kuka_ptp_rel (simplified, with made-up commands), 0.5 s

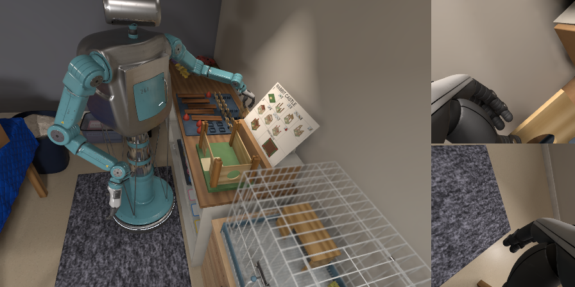R joints -21 22 -16 94 -15 -75 53, 156 -361 732, -53 -18 -83, 74 -57 -35, 96, tips 15 -12 123, 21 106 124, 4 106 125. L joints -3 52 12 82 27 -55 39, 403 644 959, 5 5 -100, -70 -71 -7, 20, tips 16 -29 124, 21 -65 125, 4 -64 125. Torso joints 450. Base. Camera 811 -725 1774, -30 70 -65, 85 51 15

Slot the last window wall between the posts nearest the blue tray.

L: PTP_REL {A1 1.24, A2 -1.71, A3 -1.62, A4 -3.02, A5 -1.49, A6 2.74, A7 -0.33}
L: GRIP(20.0)
